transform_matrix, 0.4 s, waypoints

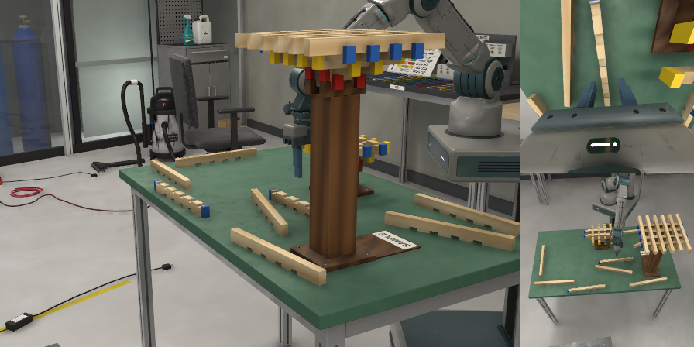R 543 331 888, -1 0 -100, -81 -59 1, 40. Base. Camera 538 1863 1293, 8 -96 -26, -100 -8 -1
matrix: 0.590 -0.808 -0.009 0.543 -0.808 -0.590 0.003 0.331 -0.007 0.005 -1.000 0.888; gripper: 0.040
base: 0.000 0.000 0.000

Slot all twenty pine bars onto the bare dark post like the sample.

matrix: 0.597 -0.802 0.003 0.549 -0.802 -0.597 0.007 0.338 -0.004 -0.006 -1.000 0.815
